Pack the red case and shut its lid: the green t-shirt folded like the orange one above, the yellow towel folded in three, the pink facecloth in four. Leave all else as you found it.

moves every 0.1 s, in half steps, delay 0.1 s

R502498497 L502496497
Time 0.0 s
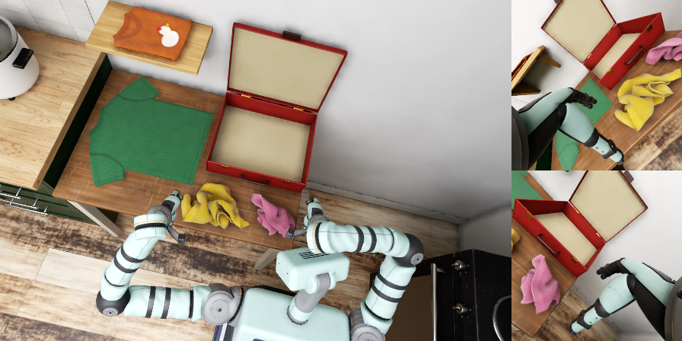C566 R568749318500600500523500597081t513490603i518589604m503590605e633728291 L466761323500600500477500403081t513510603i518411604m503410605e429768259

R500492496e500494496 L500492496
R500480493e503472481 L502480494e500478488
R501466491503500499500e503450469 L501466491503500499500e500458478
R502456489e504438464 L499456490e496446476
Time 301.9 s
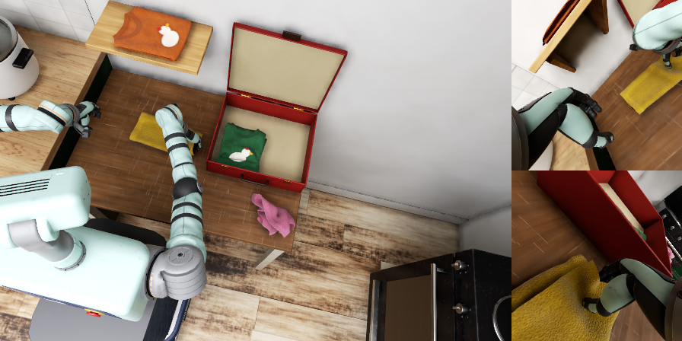C566 R469807406479598505595522478027t513520604i518559605m503560605e476753337 L396753394500600500477500403039t512486604i518435605m503435605e317715358

R497502498501500506500t501513498i500493499m500498499
R497502498500500507500t502523493i500487496m500494497
R499500497502500508500t503529489i499483494m500491497
R499498497502500508500t503526489i499485494m500491497
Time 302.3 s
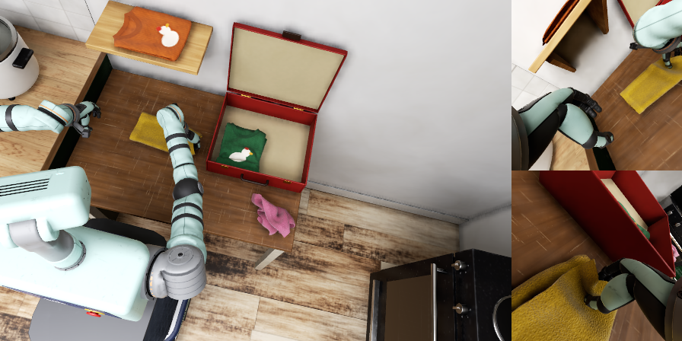C566 R468808406474596506594526479012t513530602i518552604m503556604e476754336 L396754394500600500477500403039t512486604i518435605m503435605e317715358

R500498496502500508500
R500500496t503521490i500486495m501493498
Rt503522490m501492498
Ri499485495
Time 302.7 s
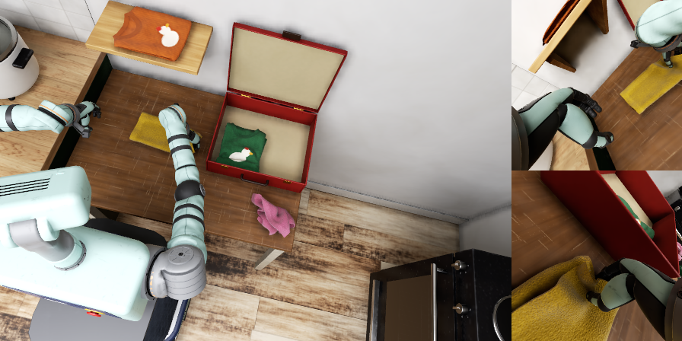C566 R467808406470595507593530479007t514533602i518551604m504554604e477756335 L396753394500600500477500403039t512486604i518435605m503435605e317715358

R500502496t502521490i499486495
Rt502518492i499487496
Rt502520491i499486495m500492497
Rt502523489i499484494m500490497
Rt503524488i499483493
hold
Rt503525487m500490496
Ri498483493
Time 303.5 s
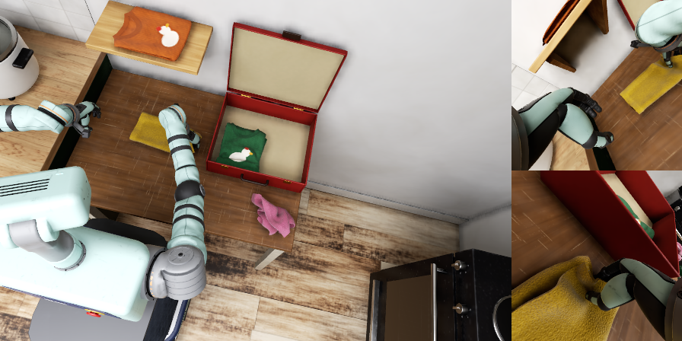C566 R467808406470595507593530479007t514533603i519551604m503553605e477756335 L396753394500600500477500403039t512486604i518435605m503435605e317715358

hold
Rm501490496
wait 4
R499484497
R497470498501500503500e508494505
R497464498e510492506
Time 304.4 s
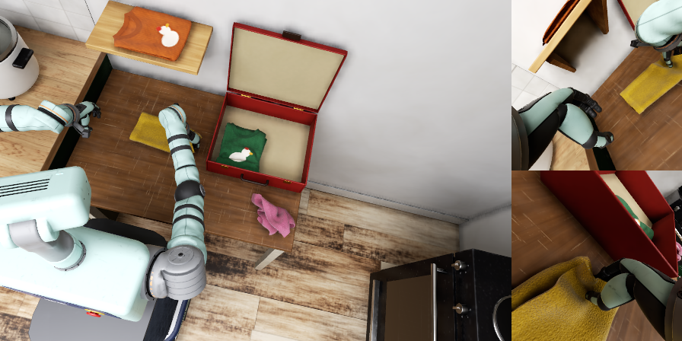C566 R467806406470595507593531479007t514532603i519550605m504553605e477756335 L396753394500600500477500403039t512486604i518435605m503435605e317715358

R498462496e506492506
R495462497499498502500
R493460496500496500500
R492460497e477496502
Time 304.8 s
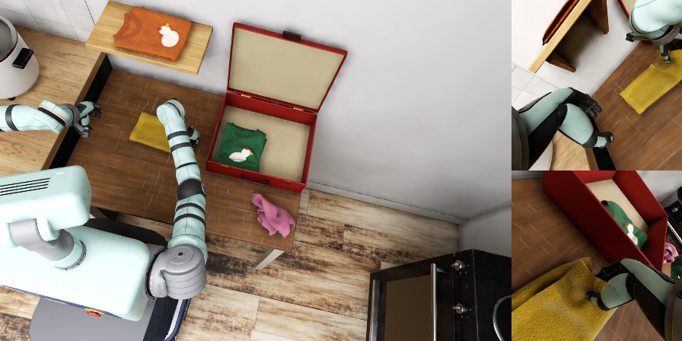C566 R466799406469595507593532480007t514532603i519550604m504553605e478755336 L396753394500600500477500403039t512486604i518435605m503435605e317715358

R490462496500498500500e468494501
R489464495498496499500e468492501
R489464495499496497500t502526487e468492501
R489464495e468490501
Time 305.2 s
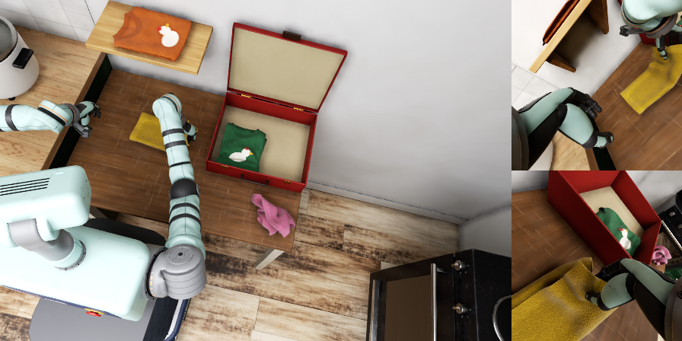C566 R464790406469595505593531482007t514532603i519550604m504553605e471754336 L396754394500600500477500403039t512486604i518435605m503435605e317715358

R487464494499498497500e470486502
R484464495e472486503
R486466496499498497500e473486504
R492478497e485488502
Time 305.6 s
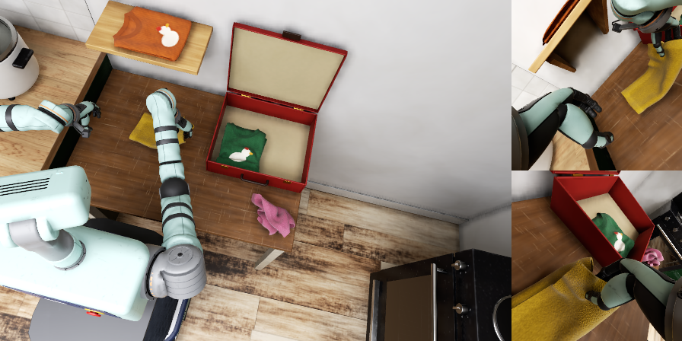C566 R460783406471595505594530483006t514533603i519550605m504553605e464752336 L396754394500600500477500403039t512486604i518435605m503435605e317715359

R498490496500498500500i498482492
hold
hold
Ri493485493m500490496
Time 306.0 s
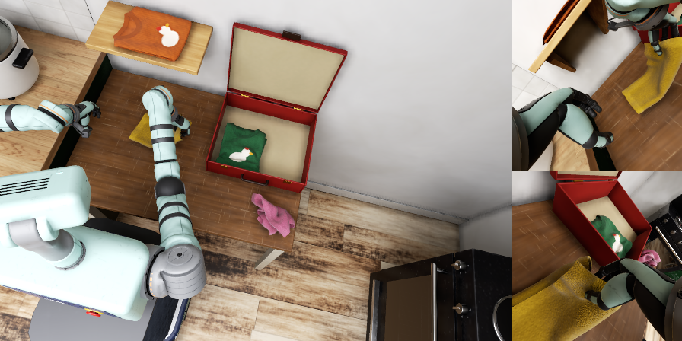C566 R459782406471596504594529484006t516532603i524549604m504553605e463751336 L396753394500600500477500403039t512486604i518435605m503435605e317715359

Rt500527486
hold
Ri497483493
hold
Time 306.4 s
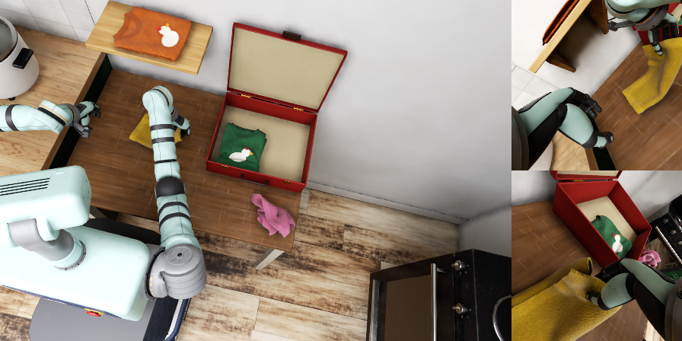C566 R459782406471596504594529484006t513533603i518550604m503553605e463751336 L396753394500600500477500403039t512486604i518435605m503435605e317715359

Ri499482492
Rm501489495
hold
hold
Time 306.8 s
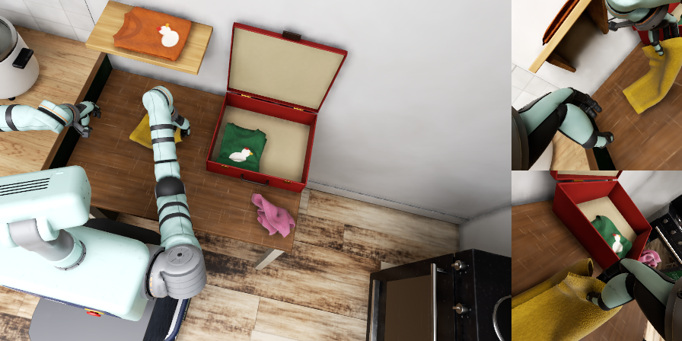C566 R459782406471596504594529484006t511533603i515550604m503553605e463751336 L396753394500600500477500403039t512486604i518435605m503435605e317715359

hold
hold
R506498494501492503500
R509498494501484506500e527514498
R511500493500480507500e536514499
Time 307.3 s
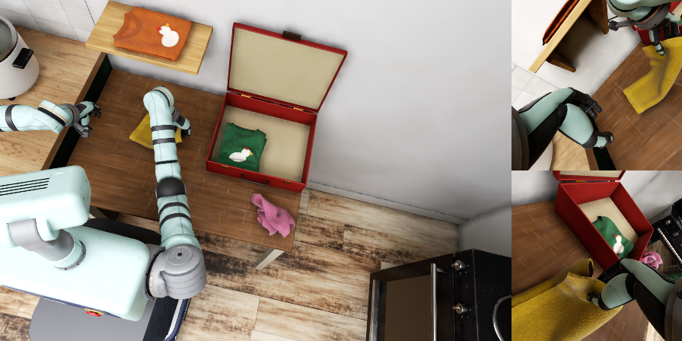C566 R460782405470595503594531488006t511532603i514550604m502553605e463752335 L396754394500600500477500403039t512486604i518435605m503435605e317715359

R513500491500480507500e534512498
R511500493500480507500e536510499
R510498492500480507500e538508500
R511500493500480507500e540508500
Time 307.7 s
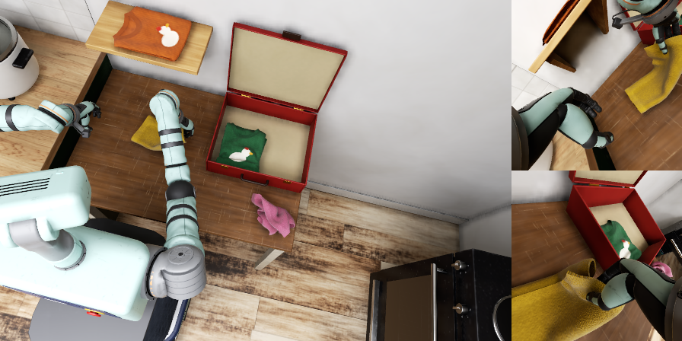C566 R462783404465594498594535503006t512532603i514550604m502553605e471756335 L396754394500600500477500403039t512486604i518435605m503435605e317715358

R511498493500480507500e544504502
R511498493500480507500e544502502
R511500493500482507500e542498501
R506498494500490504500e528498501
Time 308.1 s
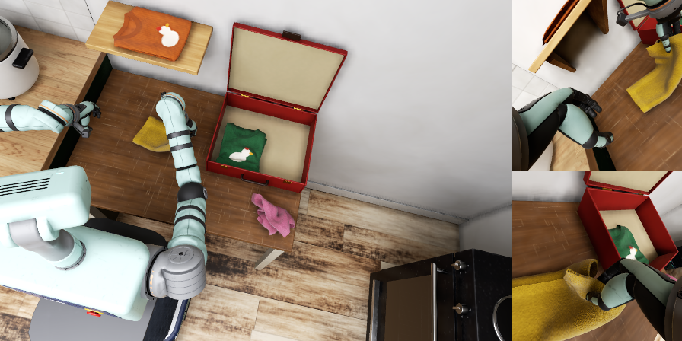C566 R464783403461592493590540517006t513532603i514549604m503552605e479757334 L396753394500600500477500403039t512486604i518435605m503435605e317715358

hold
hold
hold
hold
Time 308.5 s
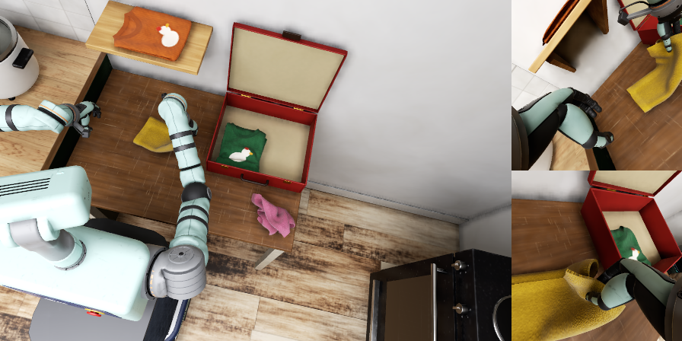C566 R464783403460591492589541520006t513532603i514549604m503552605e482757334 L396753394500600500477500403039t512486604i518435605m503435605e317715358

Re514494504
Re540482509
Re560466514
Re565454517
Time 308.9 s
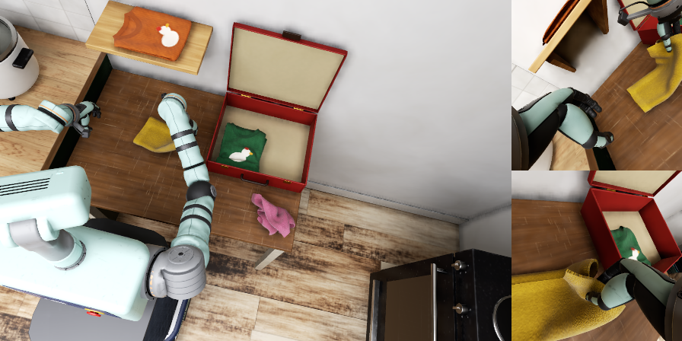C566 R464783403461592492589540520006t513532603i514549604m503552605e490754336 L396753394500600500477500403039t512486604i518435605m503435605e317715358

Re560448517
Re552442519
Re546438517
Re539434517
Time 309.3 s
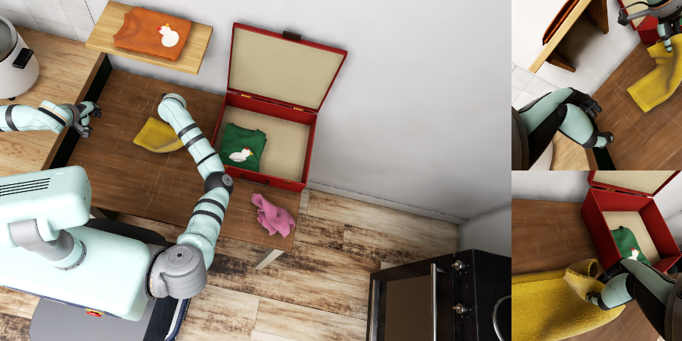C566 R464783403461592492590540519006t513532603i514549604m503552605e499745339 L396754394500600500477500403039t512486604i518435605m503435605e317715358

Re530430517
Re516444512
hold
R502496497
